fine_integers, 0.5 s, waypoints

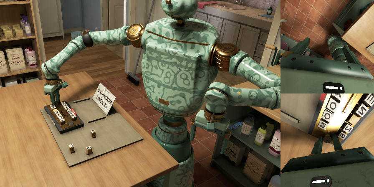R 415 -535 49, 0 0 -100, 94 35 0, 32. L 396 322 182, 0 0 -100, 0 -100 0, 110. Base. Camera 1166 506 799, -73 -47 -49, -56 83 4
41456,-53466,4892,-17938,-25712,-10,3222,39580,32180,18178,-31413,2,20,11000,0,0,0

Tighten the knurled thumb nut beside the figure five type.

41485,-53453,4935,-4187,-31059,28,1222,39536,32123,18226,-31418,-14,-2,11000,28,-22,11
